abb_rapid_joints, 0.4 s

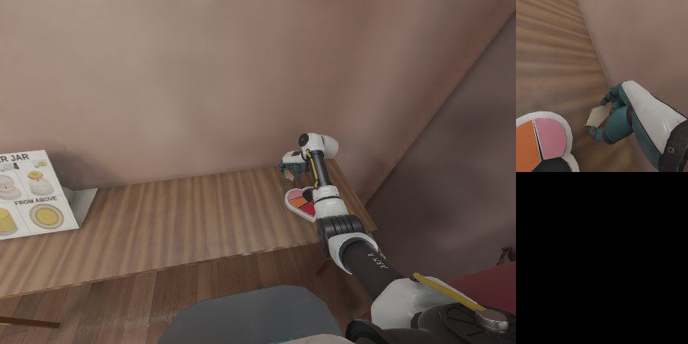R joints 38 11 65 37 -79 -51, 602 -243 56, 0 0 -100, 68 73 0, 31, tips 15 14 124, 15 77 125, 6 44 68, -10 40 61, -21 39 55. Torso joints 391. Base. Camera 79 -17 691, 66 -11 -75, -17 -99 0
MoveAbsJ [38.3,10.7,65.3,37.0,-79.1,-51.0], vmax, fine, tool0;
g_MoveTo 31.1;
Set_thumb [15.1,14.3,124.2];
Set_index [15.3,77.2,125.2];
Set_middle [6.3,43.8,68.5];
Set_ring [-9.6,40.2,61.2];
Set_little [-21.2,39.3,55.2];
Set_torso [390.6];
Set_base [0.0,0.0,0.0];

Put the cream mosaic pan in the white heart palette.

MoveAbsJ [22.2,20.8,89.0,42.9,-80.5,-26.4], vmax, fine, tool0;
g_MoveTo 16.5;
Set_thumb [15.1,20.7,123.5];
Set_index [15.8,71.4,124.5];
Set_middle [6.3,43.8,67.0];
Set_ring [-10.6,41.2,59.1];
Set_little [-21.0,40.2,54.2];
Set_base [-0.1,0.0,0.0];
